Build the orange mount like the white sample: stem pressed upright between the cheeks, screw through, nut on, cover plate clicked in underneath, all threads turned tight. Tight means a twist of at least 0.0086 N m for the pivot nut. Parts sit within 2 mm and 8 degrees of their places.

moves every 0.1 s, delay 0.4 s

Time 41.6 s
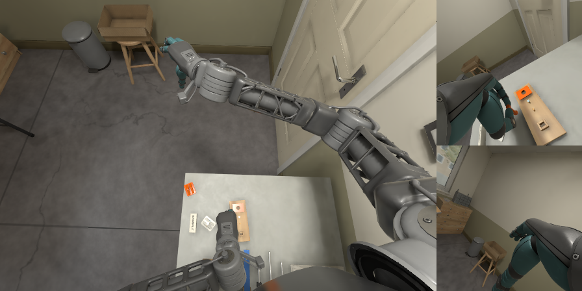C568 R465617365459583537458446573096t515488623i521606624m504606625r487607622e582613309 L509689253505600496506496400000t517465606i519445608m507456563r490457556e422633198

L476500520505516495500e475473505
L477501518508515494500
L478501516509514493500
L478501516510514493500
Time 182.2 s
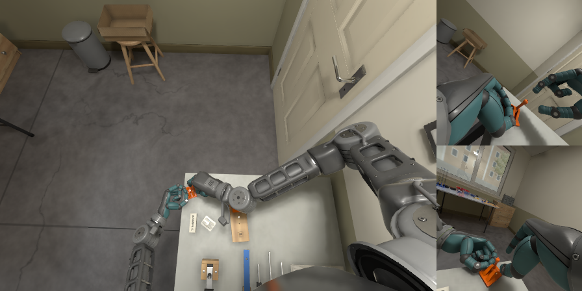C568 R477690288454589508433460562016t515521624i516560625m507545564r490542557e591619301 L468708282591521537538494408000t518462606i519447608m506455563r490457556e448644173

R502508500498515502500
R502506501498512502500
R501504500498509501500
R501503501499506501500
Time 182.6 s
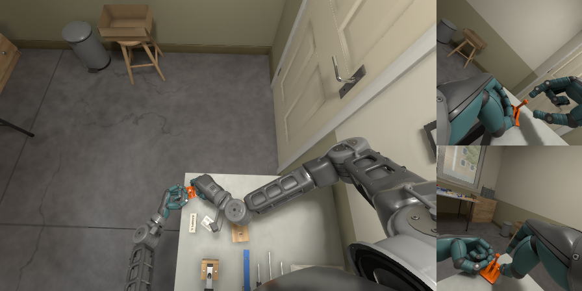C568 R478694289453587515453461579016t515521624i516560625m507545564r490542557e589627293 L468708282591521537538494408000t518462606i519447608m506455563r490457556e448644173

R500502500
R500501500500501500500
hold
hold
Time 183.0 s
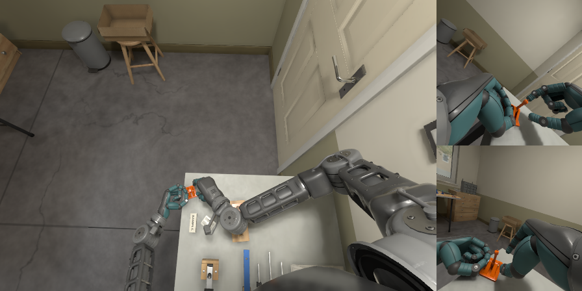C568 R479697289454586521470462588016t515521624i516560625m507545564r490542557e586631287 L468708282591521537539494408000t518462606i519447608m506455563r490457556e448644173

hold
hold
Rt501500500i500502500
Rt520510500i499515502m500497508r500499502
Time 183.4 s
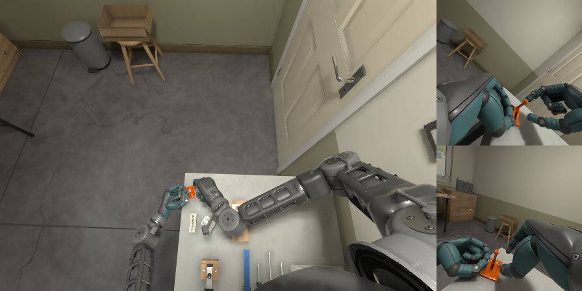C568 R479698289454586522473463589016t515521624i516560625m507545564r490542557e586632286 L468708282591521537539494408000t518462606i519447608m506455563r490457556e448644173

Rt544530490i499544497m498506538r500497524
Rt550549474i508569481m495548559r497523557
Rt529560459i510562472m497604531r493578552
Rt495556459i509535477m500598497r493600515
Rt488534474i505513489m502556477
Rt490514488i502501499m501511492
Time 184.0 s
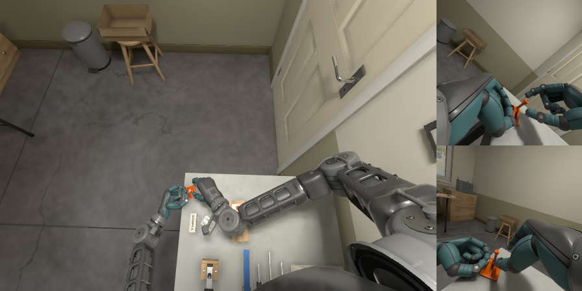C568 R479698289454586522473463589013t538532624i515580627m506541579r490539564e586632286 L468708282591520537539494408000t518462606i519447608m506455563r490457556e448644173

Rt498499502i497487512m500486510
Rt497484511i491456527m499442519r501477513
Rt488470514i491428523m501407491r504425510
Rt476459506i497428508m502419457r507407473
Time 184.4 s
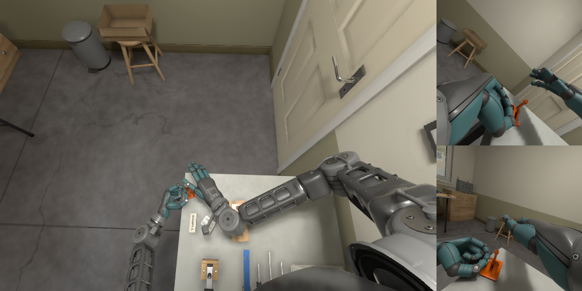C568 R479698289454586522473462589029t560602575i526642599m504649606r483637605e586632286 L468708282591520537539494408000t518462606i519447608m506455563r490457556e448644173

Rt468459494i501455498r506436447
Rt478471495i501482497
Rt487485496i500495499m501498493
Rt497497499i500496499m500500495
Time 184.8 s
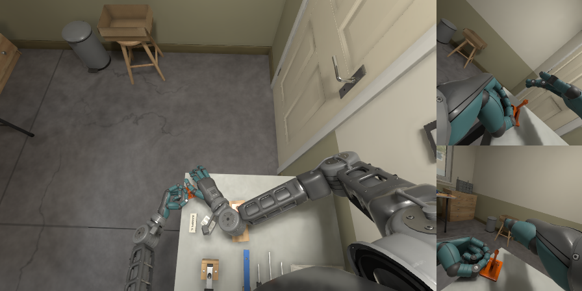C568 R479698289454586522473463589000t553587586i517595627m505585623r484605619e586632286 L468708282591521537539494408000t518462606i519447608m506455563r490457556e448644173

Rt498498498m500500496
hold
hold
hold
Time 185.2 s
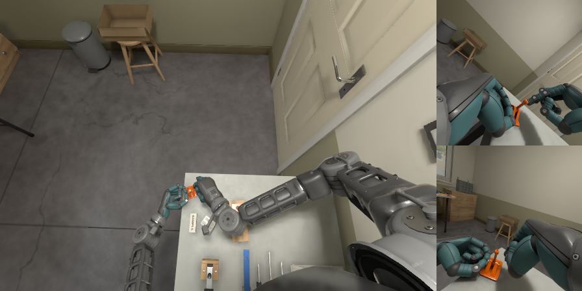C568 R479698289454586522473463589000t523546582i517551625m506544578r490541567e586632286 L468708282591521537539494408000t518462606i519447608m506455563r490457556e448644173

hold
hold
hold
hold
hold
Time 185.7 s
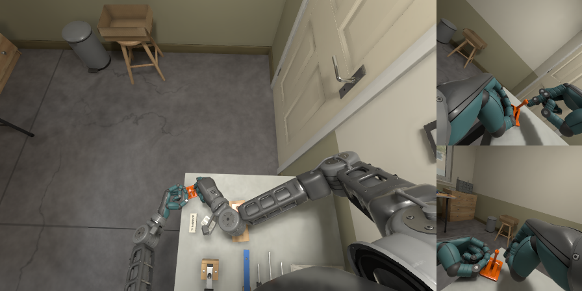C568 R479698289454586522473463589000t521545580i517548625m506544574r490541566e586632286 L468708282591521537539494408000t518462606i519447608m506455563r490457556e448644173

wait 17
R501502499500499500500
R501505498
R502508497500498500500e499499502
R502509495500497500500
R501508497
R500507497499498500500
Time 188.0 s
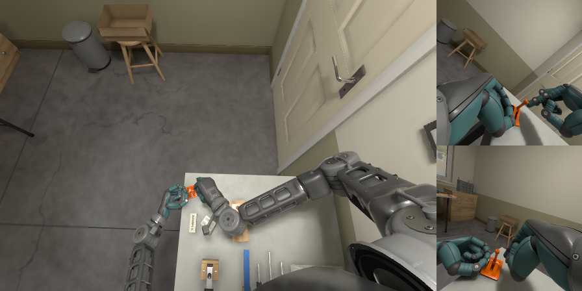C568 R479698289454586522472463588000t521545580i517548625m506544574r490541566e586632286 L468708282591521537539494408000t518462606i519447608m506455563r490457556e448644173

R499506498
R499504500500500500500
hold
hold
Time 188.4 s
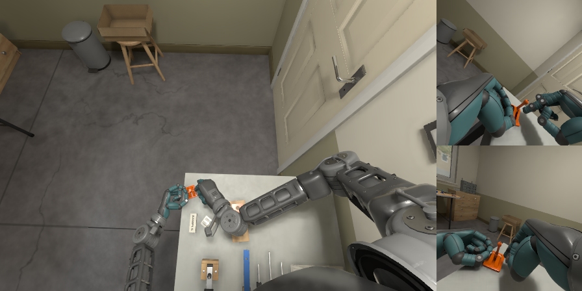C568 R479702287453586521469462587000t521545580i517548625m506544574r490541566e585632286 L468708282591520537539494408000t518462606i519447608m506455563r490457556e448644173

hold
R499501500 Lt500491494
R497501500500501500500
hold
R498500500
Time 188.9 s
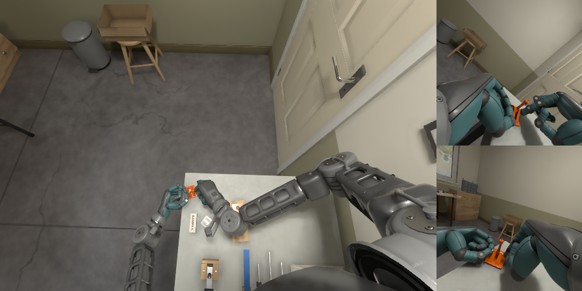C568 R479703287453586520469463587000t521545580i517548625m506544574r490541566e585633286 L468708282591521537539494408000t518462606i519447608m506455563r490457556e448644173

L501500500
hold
hold
hold
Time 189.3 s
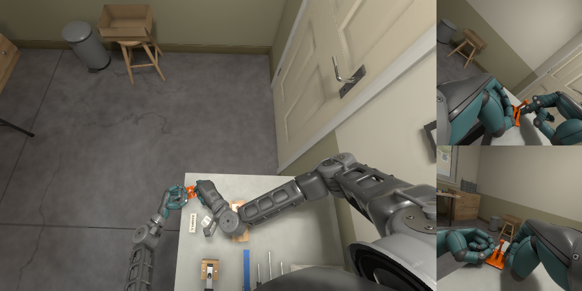C568 R478703287453586520470463588000t521545580i517548625m506544574r490541566e584633286 L468708282591521537539494408000t518462606i519447608m506455563r490457556e448644173

R499500501
R499500502
R499500503i499501500
R499501503
R499502503
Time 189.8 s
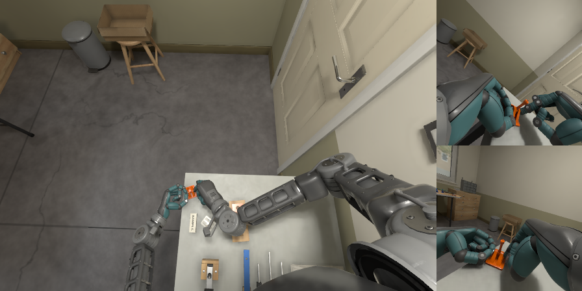C568 R478703287453586520470463588000t521545580i517548624m506544574r490541566e584633286 L468708282591521537539494408000t518462606i519447608m506455563r490457556e448644173

R499502502i499502501
R499502502i499503501
hold
R500501500i500499500
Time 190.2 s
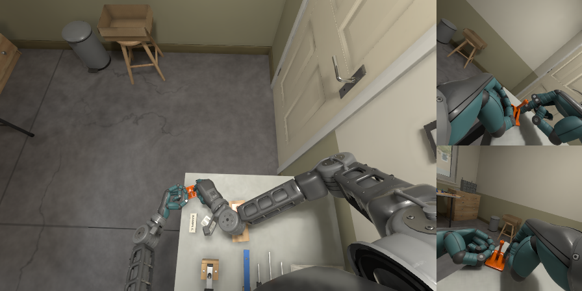C568 R478703288453586520470463588000t521545580i517547624m506544574r490541566e584633286 L468708282591520537539494408000t518462606i519447608m506455563r490457556e448644173

Ri500501500
Ri500500501
hold
hold
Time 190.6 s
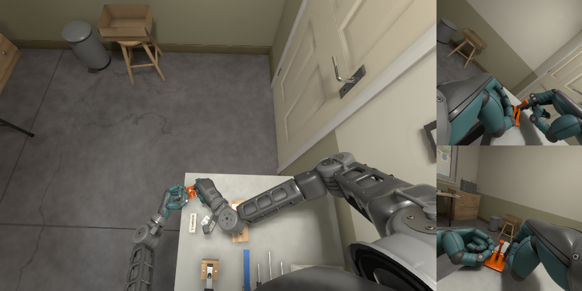C568 R477704289453586520470463588000t521545580i517550625m506544574r490541566e583633286 L468708282591520537538494408000t518462606i519447608m506455563r490457556e448644173

R502500502i500498499
R503499501
R503497499
R503496495
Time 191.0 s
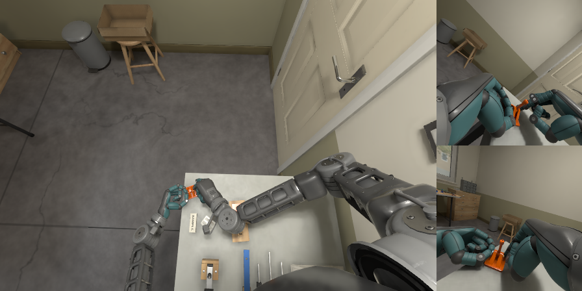C568 R477704289453586520470463588000t521545580i517550625m506544574r490541566e583633286 L468708282591520537539494408000t518462606i519447608m506455563r490457556e448644173

R502498493i500502501
R500500494
R498501497
R497500501501500500500
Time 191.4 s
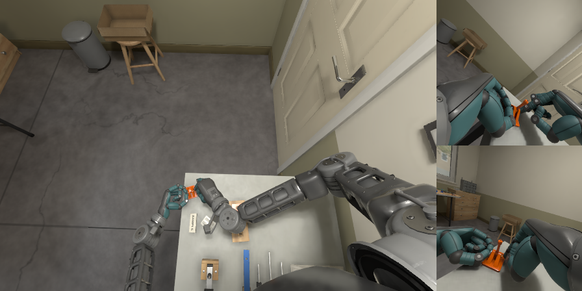C568 R478704289453586520470463588000t521544580i518546624m506544574r490541566e584633286 L468708282591520537539494408000t518462606i519447608m506455563r490457556e448644173

hold
R498499503
R498500503
R499500503i499501500
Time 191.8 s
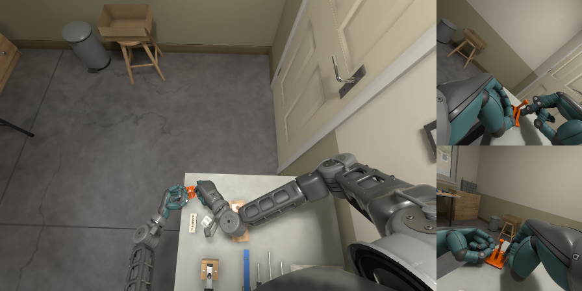C568 R479703287453586520470463588000t521544580i518548624m506544574r490541566e584633285 L468708282591521537539494408000t518462606i519447608m506455563r490457556e448644173

R499501503
R499502503
R499503502
R500502501
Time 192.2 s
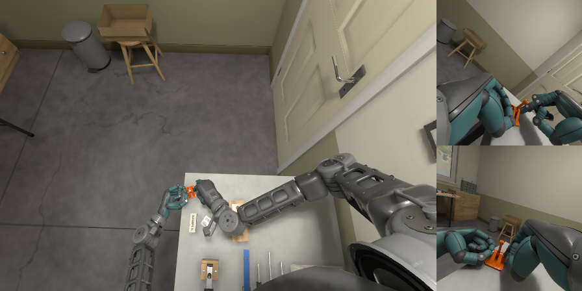C568 R478703288453586521470462587000t521544580i518547624m506544574r490541566e584633285 L468708282591521537539494408000t518462606i519447608m506455563r490457556e448644173

R501501501i499503501
R502501502
hold
Ri500501500
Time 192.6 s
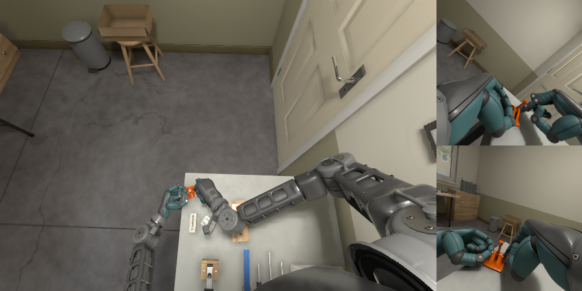C568 R478704289453586521470462587000t521544580i517546624m506544574r490541566e583633286 L468708282591520537539494408000t517462606i519447608m506455563r490457556e448644173

Ri500499500
hold
hold
R501498499
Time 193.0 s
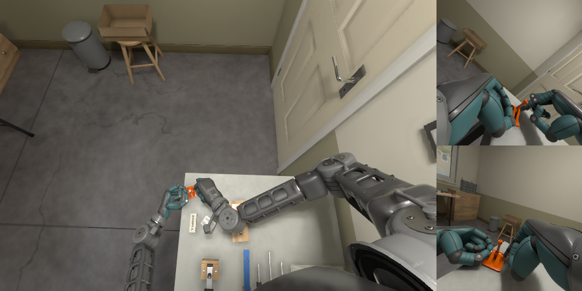C568 R478704289453586521470462587000t521544580i517549625m506544574r490541566e584633286 L468708282591520537538494408000t517462606i519447608m506455563r490457556e448644173

R501495498499501500500
R501495495499502500500
R501496493 L501500500
R500499494e498500501
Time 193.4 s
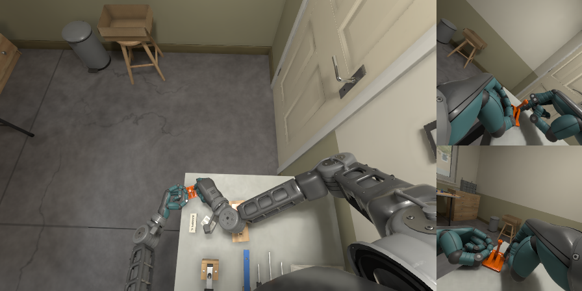C568 R478704289453586521470462587000t521544580i517548624m506544574r490541566e584633286 L468708282591520537539494408000t517462606i519447608m506455563r490457556e448644173

R499501497
R497502500 L501500501
R498502500
hold
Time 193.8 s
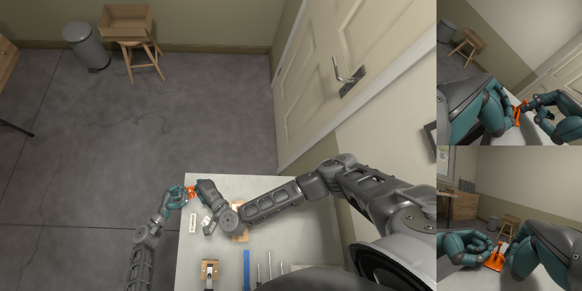C568 R479702287454586521471463588000t521544580i517548624m506544574r490541566e585633285 L468708282591521537539494408000t517462606i519447608m506455563r490457556e448644173

R499501500
hold
hold
hold
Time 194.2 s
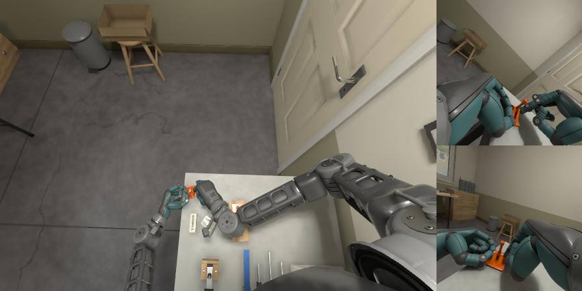C568 R478703287454586521471463588000t521544580i517548624m506544574r490541566e583633285 L469708282591521537539494408000t517462606i519447608m506455563r490457556e449644173

R499501501
R499501502
R499501502
hold
R499501501i500501500
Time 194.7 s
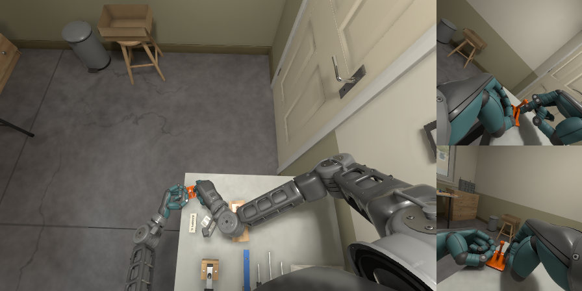C568 R478703287454586521471463588000t521544580i517547624m506544574r490541566e583633285 L469708282591520537539494408000t517462606i519447608m506455563r490457556e449644173

hold
Ri500499500
Ri500501501
Ri500501500
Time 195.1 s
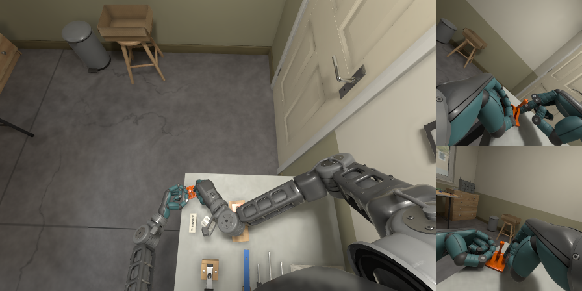C568 R478703287454586521471463588000t521544580i517546624m506544574r490541566e583633285 L469708282591520537539494408000t517462606i519447608m506455563r490457556e449644173

R499502501i499503501
R499503502
hold
Ri499504501
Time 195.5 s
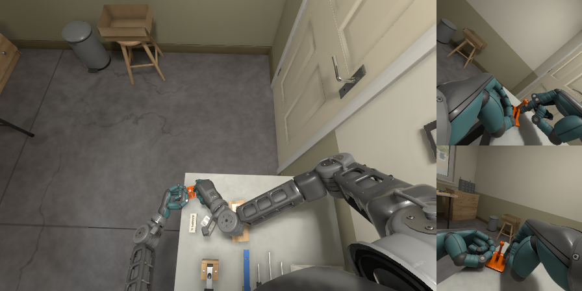C568 R478703288454586521471463588000t521544580i518545624m506544574r490541566e583633286 L469708282591520537539494408000t517462606i519447608m506455563r490457556e449644173

Ri499503501
hold
hold
R500501502i500501500
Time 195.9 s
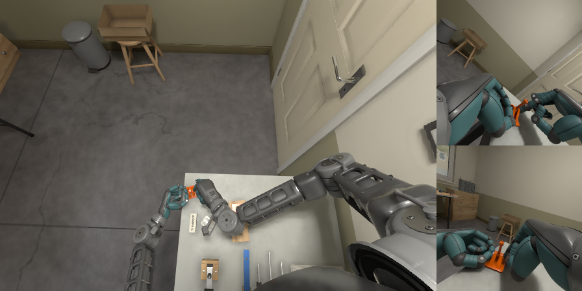C568 R478703288454586521471463588000t521544580i517547624m506544574r490541566e583633286 L469708282591520537539494408000t517462606i519447608m506455563r490457556e449644173

R501500503 L499500500
R503498501i500500499
R503496497i500502501
R503496494i500502501
R502498493
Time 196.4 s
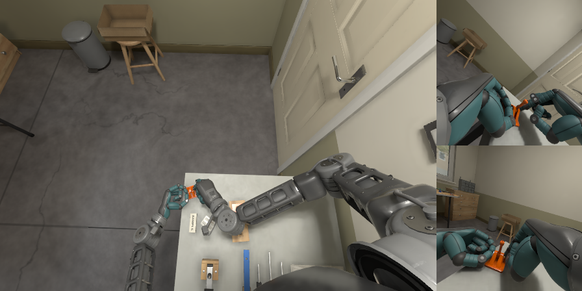C568 R477704288454586521471463588000t521544580i517549625m506544574r490541566e583633286 L469708282591520537539494408000t517462606i519447608m506455563r490457556e449644173

R499501495i499500500 L501500500
R496503499i500499500
hold
R498501502
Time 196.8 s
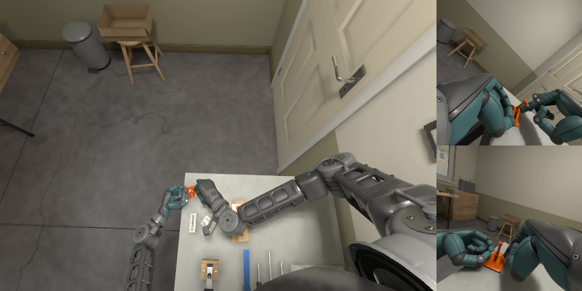C568 R479702288454586521471463588000t521544580i517548625m506544574r490541566e584633286 L468708282591520537538494408000t517462606i519447608m506455563r490457556e449644173

R499502502
R498502503
hold
R499503502
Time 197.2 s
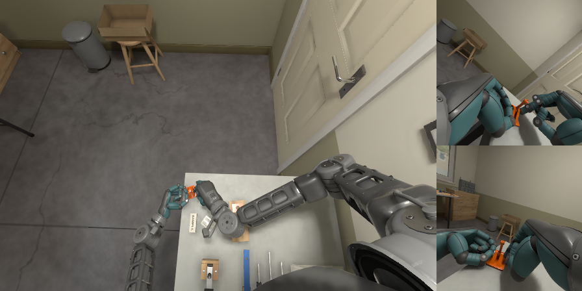C568 R478703287454586521471463588000t521544580i517547624m506544574r490541566e583634285 L468708282591521537539494408000t517462606i519447608m506455563r490457556e449644173

R499503501
R499503502
R500503503 Lt500491496i502510494
R501502505i499504501 L500499500
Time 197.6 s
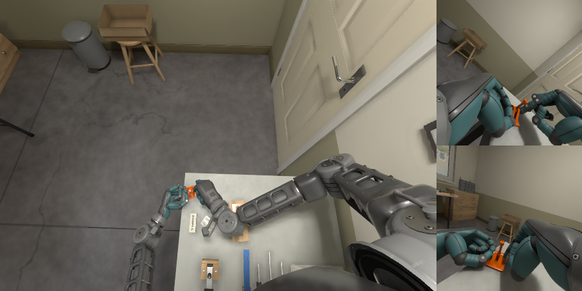C568 R478703287454586521471463588000t521544580i518546624m506544574r490541566e583633285 L468708282591521537539494408000t517462606i519447608m506455563r490457556e449644173

R501499502
R502496498i499503501
R503496494i500500501
R502498493i500498500
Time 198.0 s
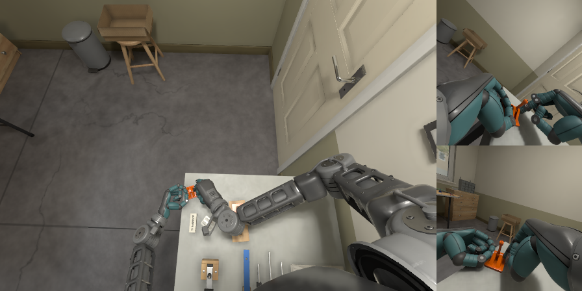C568 R478703288454586521471463588000t521544580i518545624m506544574r490541566e583633285 L468708282591520537539494408000t517462606i519447608m506455563r490457556e449644173

R499501495 L500501500
R496503498 L501500501
R497502501 L501500501
R498501502
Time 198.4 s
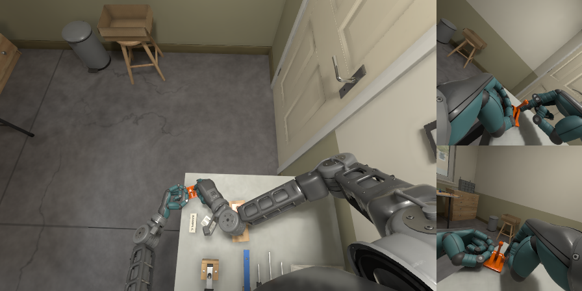C568 R479702288454586521471463588000t521544580i517550625m506544574r490541566e584633285 L469707282591520537538494408000t517462607i520448608m506455563r490457556e449644173

R498502502
R498502502
R498502502
R499503502
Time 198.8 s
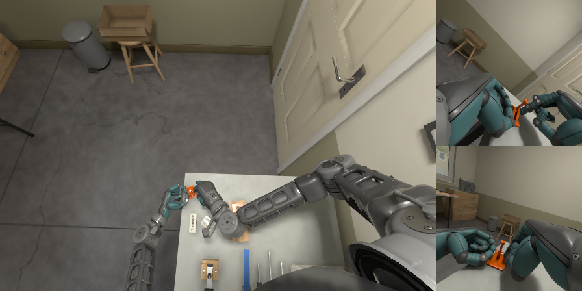C568 R478703287454586521471463588000t521544580i517547624m506544574r490541566e584634285 L468708282591521537539494408000t517462607i520448608m506455563r490457556e449644173

R499504502
R499504502i499503501
R500503503i499504501 L501499500
R501502504 L500499500
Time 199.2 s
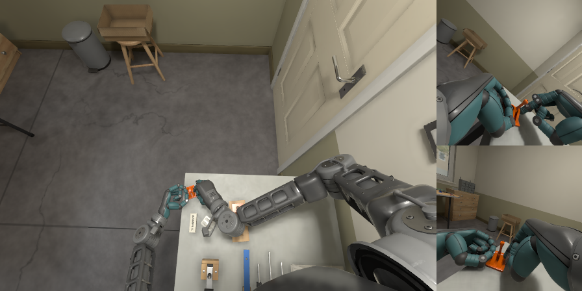C568 R478703287454586521471463588000t521544580i518545624m506544574r490541566e583634285 L468708282591521537539494408000t517462607i520448608m506455563r490457556e449644173

R501499502i499504501
R502496498i499506502
R502496494i500500501e501498502
R502498493
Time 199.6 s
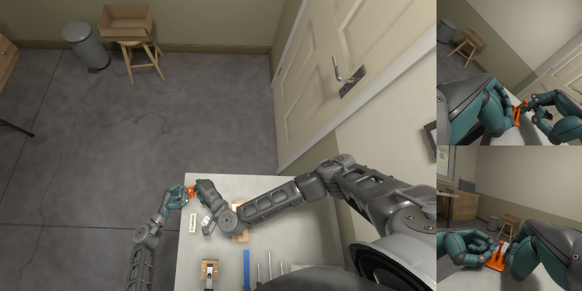C568 R478703288454586521471463588000t521544580i518546624m506544574r490541566e584633285 L468708282591521537539494408000t517462607i520448608m506455563r490457556e449644173

R499500496i501496499 L501500500
R497503498
R497503501
R498502502 L501500500t501490494
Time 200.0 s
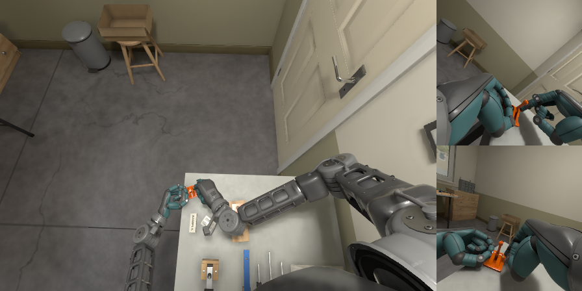C568 R479703287454586521471463588000t521544580i517552626m506544574r490541566e584633285 L469707282591520537538494408000t517462607i520448608m506455563r490457556e449644173

hold
R499502502i499502501
R498503502
R498503503i499503501
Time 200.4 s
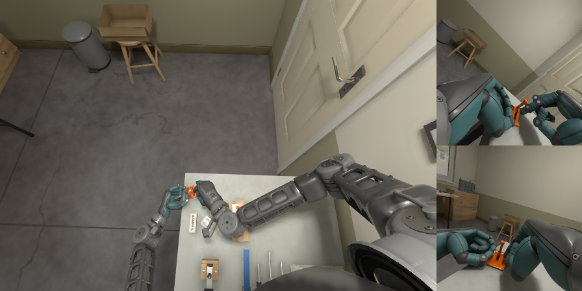C568 R478703287454586521471463588000t521544580i518547624m506544574r490541566e583633285 L468708282591521537539494408000t517462607i520448608m506455563r490457556e449644173

R499504502
R499505502
R500504504i499506502 L501500500
R501504505i498507502 L500500500
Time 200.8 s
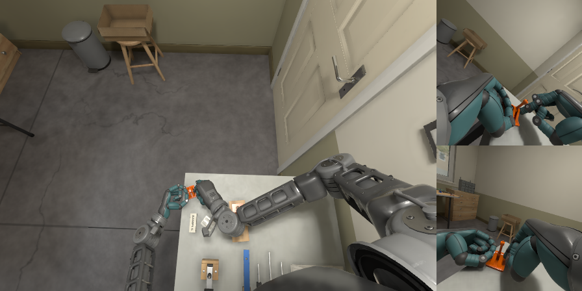C568 R478703287454586521471463588000t521544580i518545624m506544574r490541566e583633285 L468708282591521537539494408000t517462607i520448608m506455563r490457556e449644173

R501503505i498508502
Ri499503501
Ri500501500 L500500499
Ri500499500
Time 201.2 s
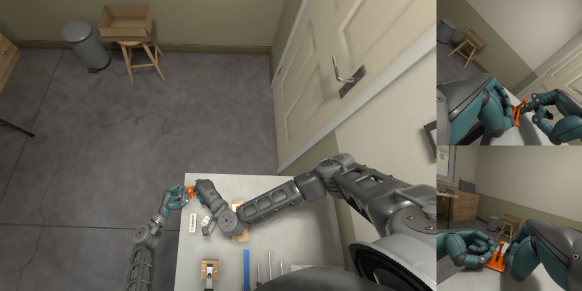C568 R477703288453586521471463588000t521544580i518544623m506544574r490541566e583633285 L468708282591521537539494408000t517462607i520448608m506455563r490457556e449644174

hold
hold
hold
hold
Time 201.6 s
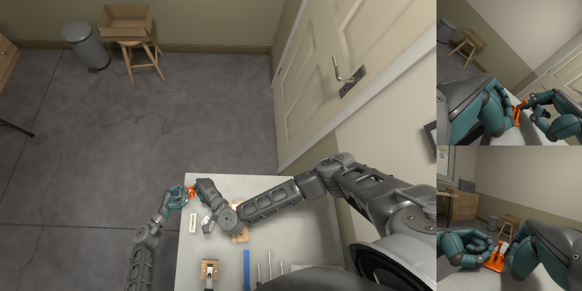C568 R478704289454586521471463588000t521544580i517550625m506544574r490541566e583633286 L468708282591520537538494408000t517462607i520448608m506455563r490457556e449644173

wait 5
Lt502490494i501509494
hold
hold
hold
